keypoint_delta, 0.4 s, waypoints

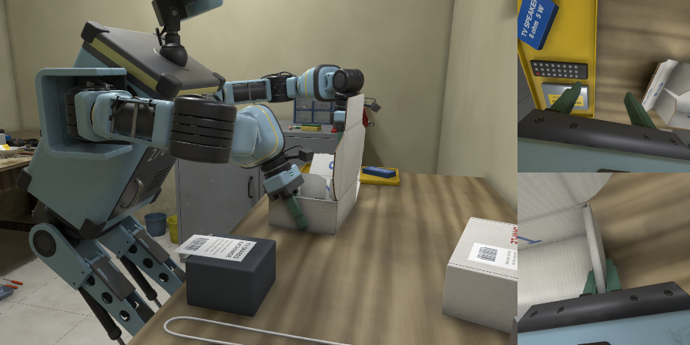R 100 330 888, 44 87 -19, -39 -1 -92, 10. L 264 242 1276, -1 100 -1, -42 -1 -91, 78. Base. Camera 353, 0 24 97, 100 0 0

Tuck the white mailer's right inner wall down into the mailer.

R500511500503497492507497500 L500514499502499497498499500 B500500500
